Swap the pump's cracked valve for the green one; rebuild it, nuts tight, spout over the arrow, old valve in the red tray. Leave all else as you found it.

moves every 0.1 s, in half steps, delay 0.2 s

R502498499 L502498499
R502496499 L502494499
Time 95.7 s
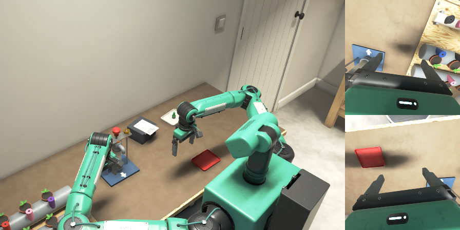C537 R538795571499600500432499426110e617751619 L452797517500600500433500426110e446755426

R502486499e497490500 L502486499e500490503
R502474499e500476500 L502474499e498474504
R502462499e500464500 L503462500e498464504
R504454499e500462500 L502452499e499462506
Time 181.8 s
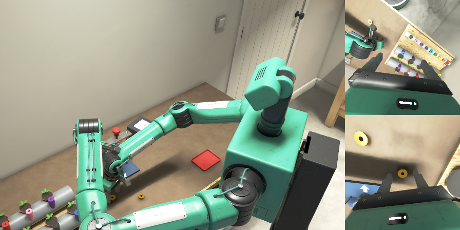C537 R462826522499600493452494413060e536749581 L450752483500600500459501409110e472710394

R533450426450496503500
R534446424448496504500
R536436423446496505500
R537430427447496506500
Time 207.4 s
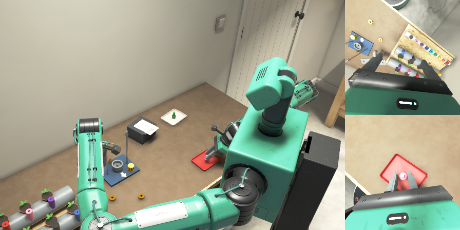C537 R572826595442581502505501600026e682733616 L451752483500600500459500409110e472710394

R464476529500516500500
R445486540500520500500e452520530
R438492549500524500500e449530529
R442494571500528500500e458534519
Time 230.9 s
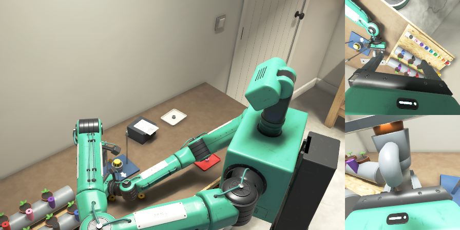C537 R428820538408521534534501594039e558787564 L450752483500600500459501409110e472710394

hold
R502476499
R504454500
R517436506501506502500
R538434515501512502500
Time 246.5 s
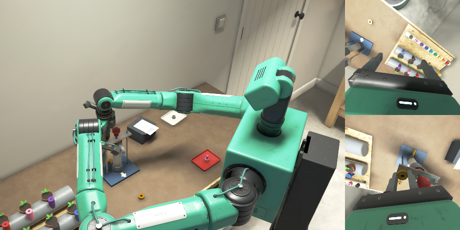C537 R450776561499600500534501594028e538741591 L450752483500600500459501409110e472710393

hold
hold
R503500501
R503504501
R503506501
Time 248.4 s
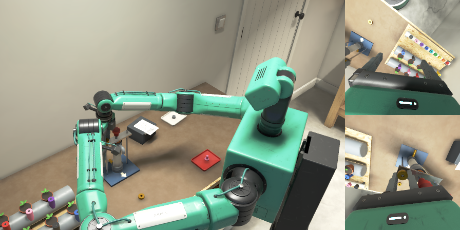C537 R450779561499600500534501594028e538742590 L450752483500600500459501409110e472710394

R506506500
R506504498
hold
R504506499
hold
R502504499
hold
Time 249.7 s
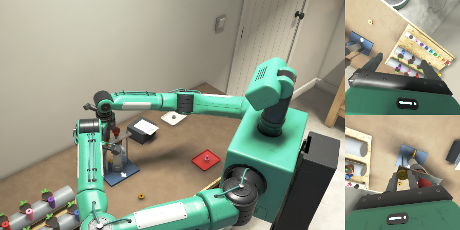C537 R450779561499600499534501594028e538742590 L451752483500600500459501409110e473710394

R506506504
R508504503
hold
R509506501
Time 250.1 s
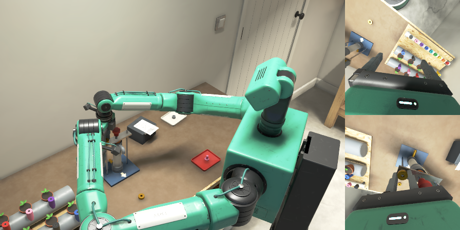C537 R450779561499600499534501594028e538742590 L450752482500600500459501409110e472710393

hold
R511504500
R510504498
R509506496
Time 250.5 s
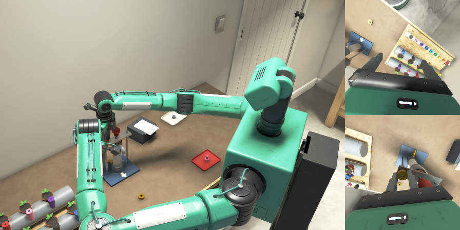C537 R450779561498600500534501594028e538742591 L450752483500600500459501409110e472710394

R507506497
R503506497
R502504499
R500506500
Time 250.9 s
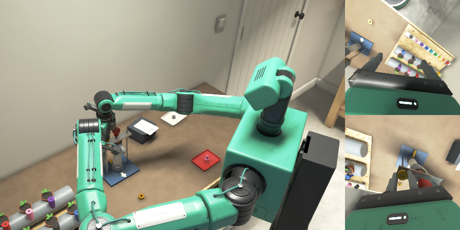C537 R450779561498600500534501594028e538742590 L451752483500600500459500409110e472710394

R498506501
R499506503
hold
R501504504
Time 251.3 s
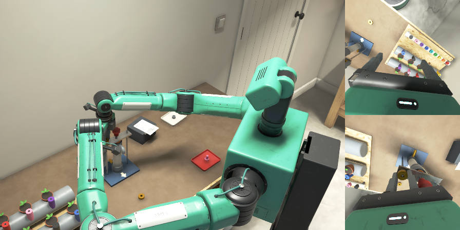C537 R450779561499600499534501594028e538742590 L451752483500600500459500409110e472710394

R501506502
R496504501
hold
R501498502500500500500
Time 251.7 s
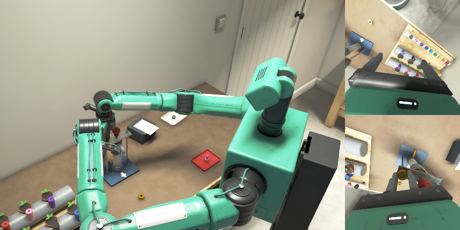C537 R450779561500600499534501594028e537742590 L451752483500600500459500409110e472710394

hold
hold
hold
hold
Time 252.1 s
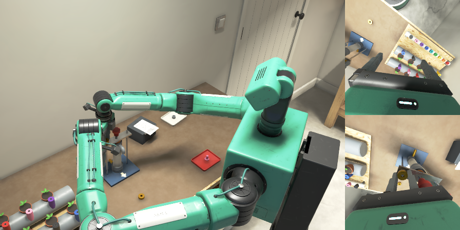C537 R450779561500600499534501594028e537742590 L450752483500600500459500409110e472710394

R500498500501508502500
R500500500501546502500
R500500500501588502500
R500498500501610502500
R500498500501616502500
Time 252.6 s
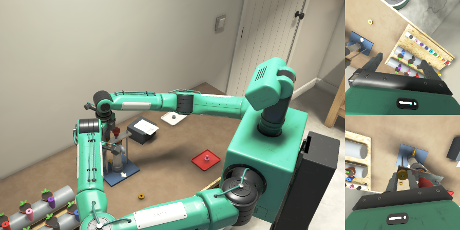C537 R450779561500600499553501585028e538744589 L451752483500600500459500409110e472710394

R500498500501616502500
R500498500503616501500
R499498498503616501500
R499498498501616502500
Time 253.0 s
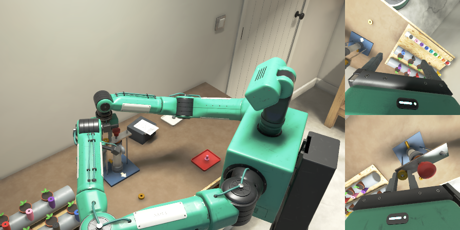C537 R450779561500600499598500518028e538748586 L451752483500600500459500409110e472710394

R499498498501614502500
R499498498501616502500
R499498498501616502500
R497498499501616502500
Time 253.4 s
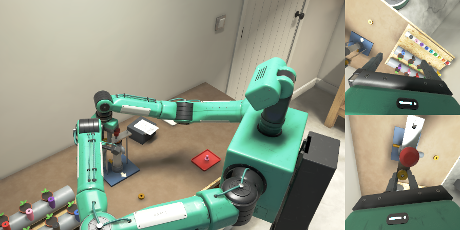C537 R450779561500600500580500439028e537752581 L451752483500600500459500409110e472710394

R497498499501616502500
R497498499501616504500e497512475
R497498499501614504500
R497498499501616504500
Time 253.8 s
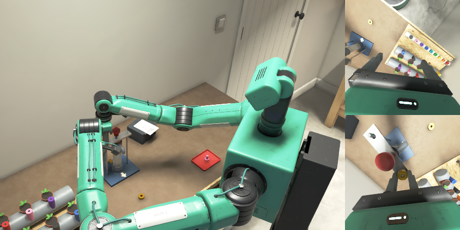C537 R450780561501600499508499400028e537756576 L451752483500600500459500409110e472710394

R497496499501616502500
R497496499501616502500
R497496499503614501500
R497496499503616501500e494502481
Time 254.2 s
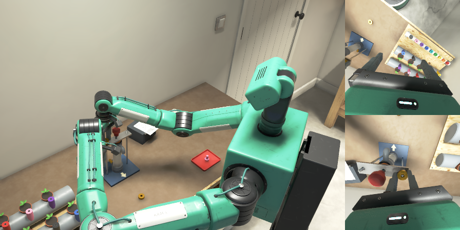C537 R450780561500600499425499434028e537760569 L451752483500600500459500409110e472710394

R498496501503616501500e496496495
R498496501503616501500e497494499
R498496501503616501500e497494499
R500496500501612502500e497496499
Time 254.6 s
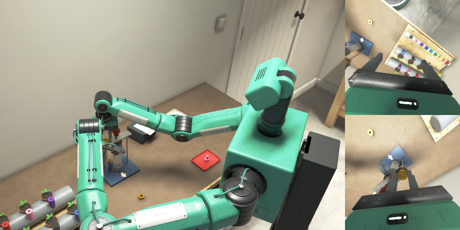C537 R450780561500600499400500501028e536761567 L451752483500600500459500409110e472710394

R500496500501594502500e497494499
R500496500501572502500e497494499
R500496500501542502500
hold
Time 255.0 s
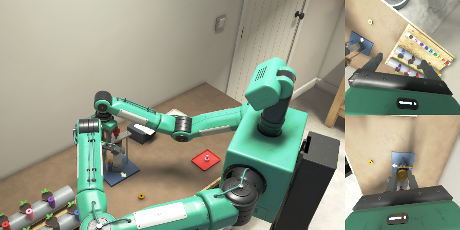C537 R450780561500600499426501568028e536761567 L450752483500600500459501409110e472710394

hold
hold
R503498501500500500500
hold
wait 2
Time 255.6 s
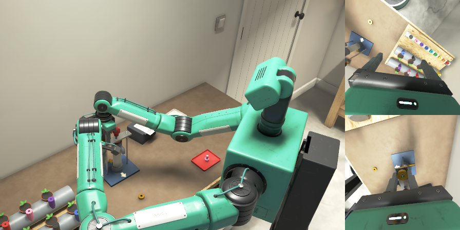C537 R450780561500600499435501576028e536761566 L450752483500600500459501409110e472710394

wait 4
R503498501500500500510
R503498501500500500509
hold
R504498500
R504498500501490502500
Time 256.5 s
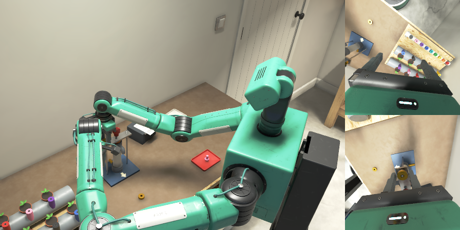C537 R450780561500600499435501576037e536761566 L450752483500600500459501409110e472710394

R503498501501450502500
R500498500500410500500
R501498502498390501500
R503498501498386501500
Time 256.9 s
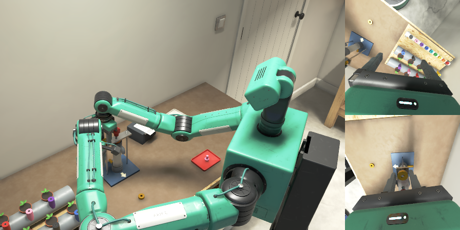C537 R450780561500600500413500550037e536760569 L450752483500600500459501409110e472710394

R503498503500386500500e499476535
R504498500500386500500
R505498502497386499500
R503498501497386499500
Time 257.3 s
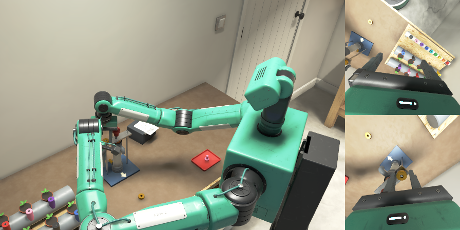C537 R450780561499600500405500470037e537756576 L450752483500600500459501409110e472710394

R503500501500386500500
R503498501500386500500
R503498501498386501500
R503498503497388499500e498470522
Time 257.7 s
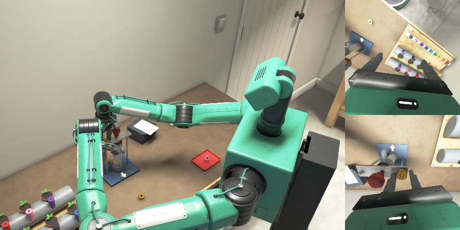C537 R450780561499600500459500409037e537752581 L450752483500600500459501409110e472710394

R504498500500386500500
R503498503500386500500
R503498501500386500500
R503498501499388498500
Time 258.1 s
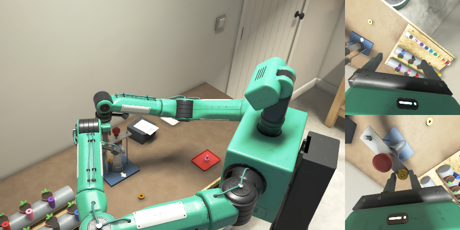C537 R450780561499600500549500413037e538748586 L450752483500600500459500409110e472710393

R504498500497386499500
R504498500498386501500
R503500501500386500500
R503498501500386500500
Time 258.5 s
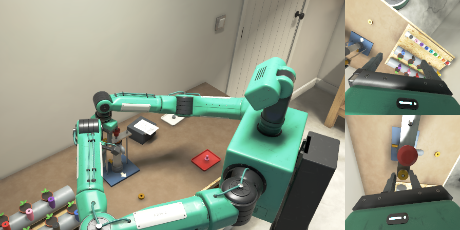C537 R450780561500600499597500478037e538744589 L450752483500600500459501409110e472710393

R503498501498386501500
R505498502498386501500
R503498503500386500500
R503498501500390500500e495478504
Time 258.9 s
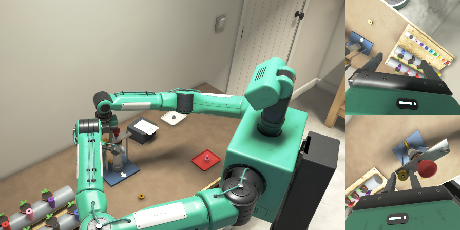C537 R450780561500600499582501557037e538740591 L450752483500600500459501409110e472710393

R503498501500410500500
R503498501498434501500
R504498500498464501500
hold
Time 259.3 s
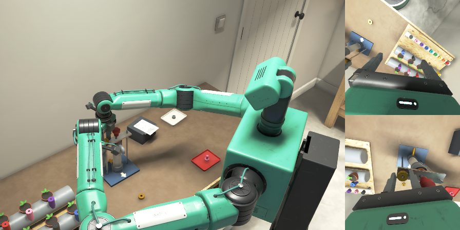C537 R449780561499600499539501592037e538737592 L450752483500600500459501409110e472710393

R503498501500498500500
R503498501500500500463
hold
hold
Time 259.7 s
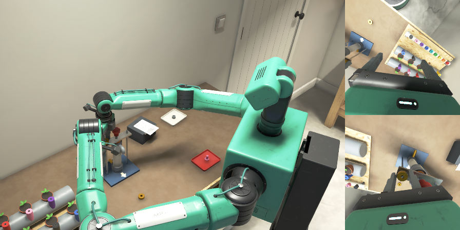C537 R449780561499600499533501594028e538737593 L450752483500600500459501409110e472710393

hold
R504498500500512500500
R504498500500552500500
R504498500500590500500
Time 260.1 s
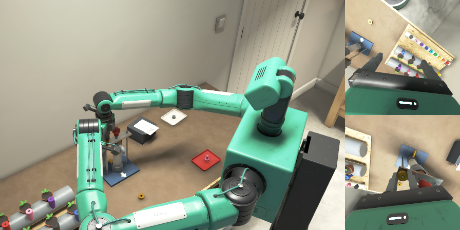C537 R449780561499600499536501593028e538737593 L450752483500600500459501409110e472710393

R504498500500608500500
R504498499502614499500
R504498499502614499500e494510485
R502498499500614500500
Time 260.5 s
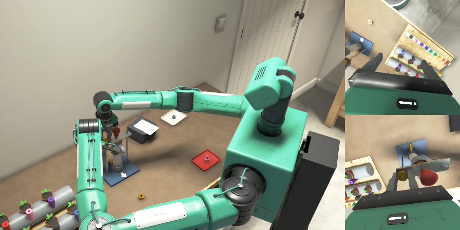C537 R450780562500600499593501536028e538741591 L451752483500600500459500409110e472710393

R501498497500614500500
R501498497500614500500
R499498498500616500500
R499498498503614501500
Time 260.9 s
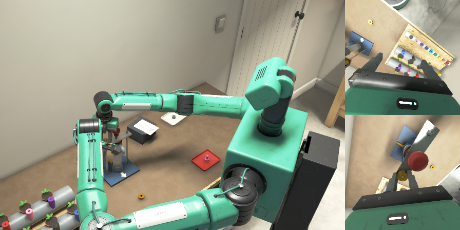C537 R450780562500600499593500464028e538744589 L451752483500600500459500409110e472710394

R499498498503614501500
R497498499501614502500e494512481
R497498499501614502500
R496498500501614502500
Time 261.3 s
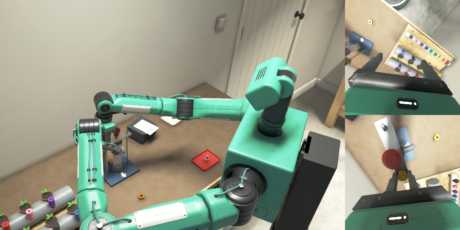C537 R450780561500600499536499407028e538748586 L451752483500600500459500409110e472710394

R496498500501614502500
R496498500501614504500
R496498501503614503500
R496498501503614503500e495512476
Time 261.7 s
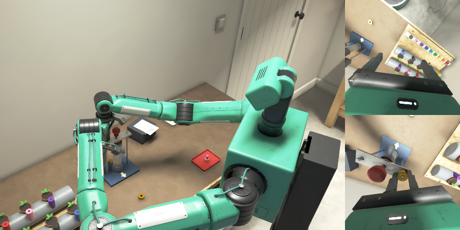C537 R450781561500600499446499416028e538753581 L451752483500600500459500409110e472710394

R496498501503614501500
R496496501503614501500
R499496503503614501500
R499496503503614501500
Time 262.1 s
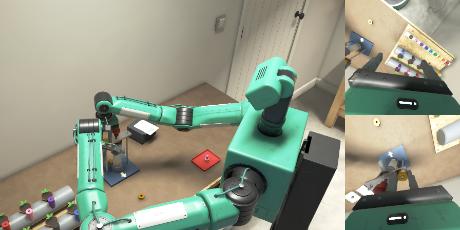C537 R450781561500600499404500473028e537757576 L451752483500600500459500409110e472710394

R499496503503614501500e494510470
R499496503503610501500
R501496502501592502500
R501496502501568502500
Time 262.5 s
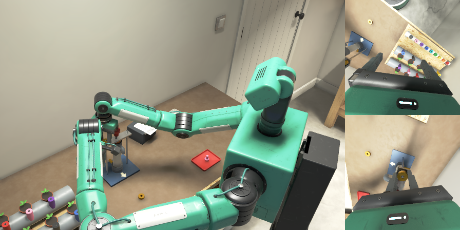C537 R450781561500600499419501559028e537760569 L450752483500600500459500409110e472710394

R501496502501538502500
hold
hold
R503496501501500502510
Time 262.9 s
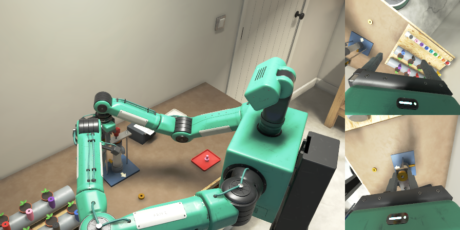C537 R450781561500600499436501577028e536762566 L450752483500600500459501409110e472710394

R503496501501500502509
hold
R503498501500470500500
R503498501500424500500e498482527
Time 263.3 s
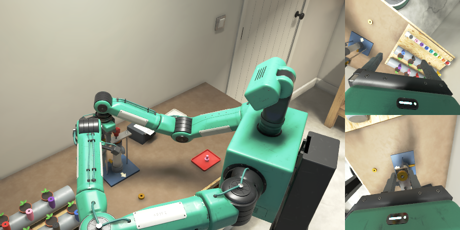C537 R450781561499600499436500577037e537762566 L450752483500600500459501409110e472710394

R503498501500396500500
R505500502500388500500
R505498502500388500500
R503498501498386501500
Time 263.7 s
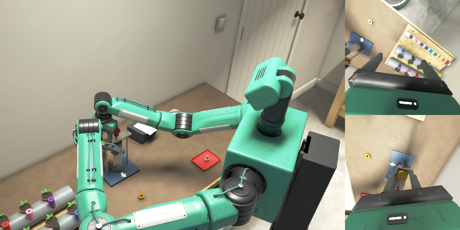C537 R450781561500600500402500521037e537759572 L450752483500600500459501409110e472710394

R503498501497386499500
R503498501499386498500e497470529
R503498503500386500500
R503498503498386501500
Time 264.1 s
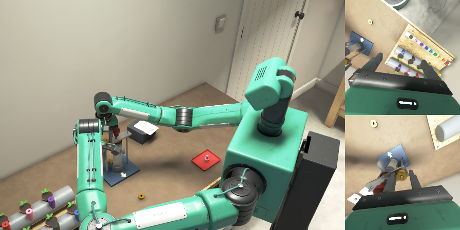C537 R450781561500600500425500434037e537755578 L450752483500600500459501409110e472710393

R504498500498386501500
R504498500500386500500
R503496501500386500500
R503498501499386498500
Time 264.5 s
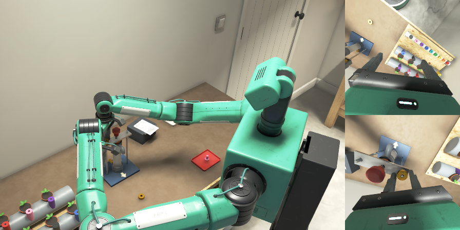C537 R450781561499600500499500400037e538751584 L450752483500600500459501409110e472710393

R503498501499386498500
R503498501500388500500
R505498502498388501500
R505496502498386501500
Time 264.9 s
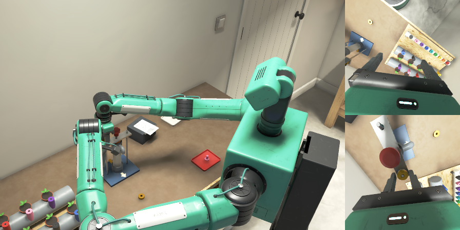C537 R450781561500600500566500425037e538746587 L450752483500600500459501409110e472710393

R503498501500384500500e496472512
R503498501500386500500
R503496501500386500500
R504498500497386499500
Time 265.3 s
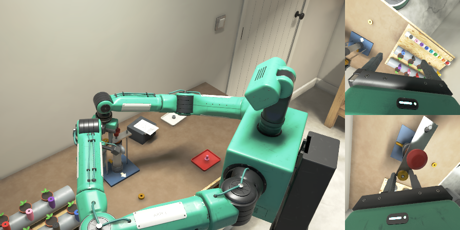C537 R450781561499600500600501498037e538742590 L450752483500600500459501409110e472710393

R503498501500386500500
R503498501500386500500
R503498501498398501500
R503498501498420501500
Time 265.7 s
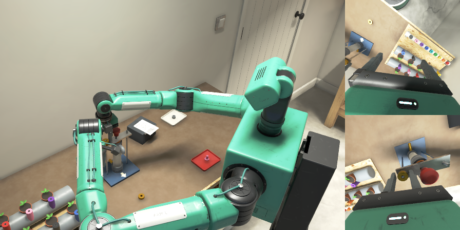C537 R450781561500600500561500579037e538739592 L450752483500600500459501409110e472710393

R504498500500450500500
R504498500500478500500
hold
R503498501500500500463
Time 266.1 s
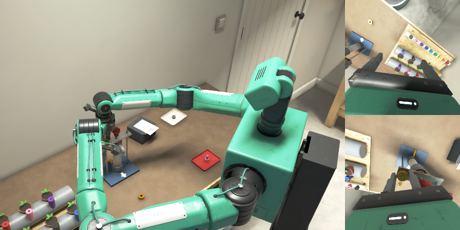C537 R450781561500600499534501594037e538737592 L450752483500600500459501409110e472710393

hold
hold
hold
hold
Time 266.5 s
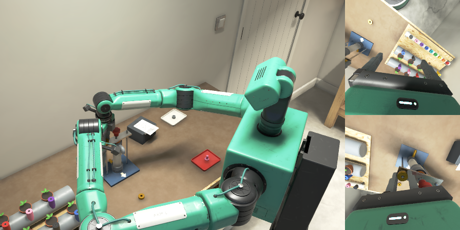C537 R450781561500600499534501594028e538737592 L450752483500600500459501409110e472710393

R504498500500530500500
R504498500500574500500
R504498500500604500500e496508491
R504498500501612502500
R502498499501614502500
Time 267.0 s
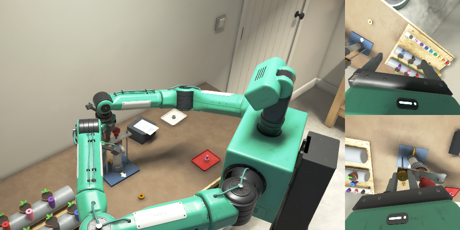C537 R450781561500600499564501577028e538739592 L450752483500600500459501409110e472710393

R502498499500614500500
R502498499500614500500
R501498497500614500500
R501498497500614500500
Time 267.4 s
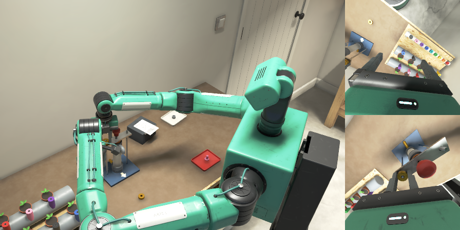C537 R450781561500600499600500495028e538743590 L451752483500600500459500409110e472710393

R499498498500614500500
R499498498502614499500e495508483
R499498498503614501500
R497498499501614502500
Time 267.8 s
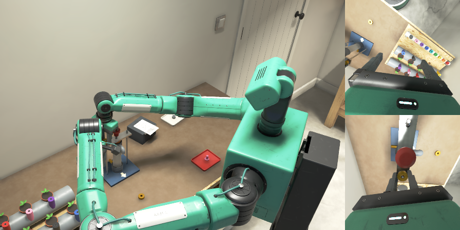C537 R450781561500600499563499423028e538746587 L451752483500600500459500409110e472710394

R497498499501614502500
R497498499501614502500
R496498500501614502500
R496498501503614501500
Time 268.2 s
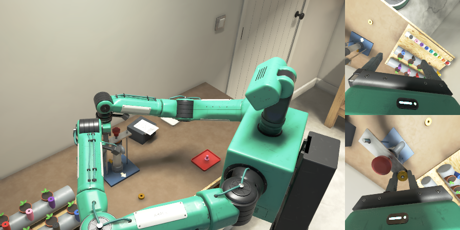C537 R450781561500600499485499401028e538751583 L451752483500600500459500409110e472710394

R496496501503616503500
R496496501503614503500
R496496501503614501500e497510475
R498496501503614501500
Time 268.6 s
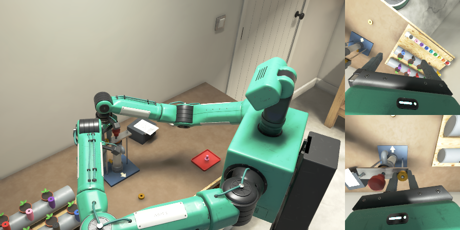C537 R450781561500600499423499436028e538755578 L451752483500600500459501409110e472710394

R499496503503616501500
R499496503503614501500
R499496503503614501500
R501496502501602502500
